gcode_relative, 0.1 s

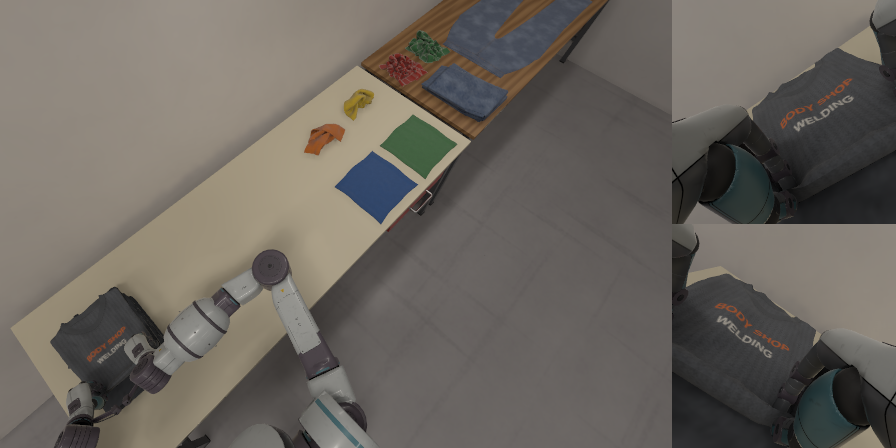R 720 92 896, 12 0 -99, 99 0 12, 2, tips 22 49 151, 29 71 154, 5 72 153. L 720 280 898, 12 1 -99, -99 0 -12, 0, tips 22 -50 152, 30 -69 154, 6 -68 153. Base. Camera 190 -249 2178, 28 -33 -90, -73 -68 2

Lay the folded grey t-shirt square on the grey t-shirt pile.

T1 G91 G1 X-4.5 Y0.1 Z-0.2 A-0.1 B-0.2 C0.0 S0.0
T2 G91 G1 X-4.4 Y-0.4 Z0.1
